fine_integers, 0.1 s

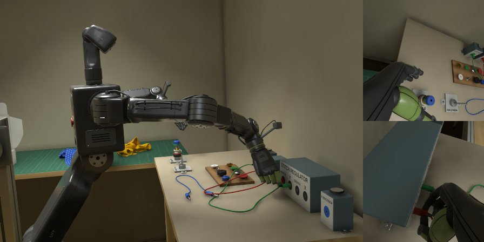R 606 -326 36, 43 14 -89, -23 -94 -26, 0, tips 15 37 106, 18 58 108, 7 45 62, -10 43 56, -22 42 51. L 443 366 193, -24 -83 -51, -88 -3 47, 96, tips 15 12 123, 21 -106 124, 4 -106 125, -13 -107 122, -28 -104 102. Base. Camera -111 -1498 471, 30 94 -14, 95 -31 -5
60566,-32552,3555,-28381,4187,-6164,0,1497,3672,10586,1826,5795,10823,656,4541,6217,-1026,4285,5551,-2202,4197,5061,44298,36644,19347,17109,-12721,4317,9600,1505,1198,12309,2110,-10566,12424,399,-10619,12530,-1254,-10690,12154,-2814,-10437,10222,0,0,0

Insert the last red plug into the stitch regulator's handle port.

60739,-32567,3574,-28366,4014,-6147,0,2189,6408,8430,2534,3049,8611,658,4539,6226,-1108,4367,5462,-2195,4189,5065,44348,36641,19318,17111,-12708,4301,9600,1500,1195,12310,2112,-10564,12425,398,-10617,12530,-1257,-10691,12154,-2817,-10435,10223,0,0,0
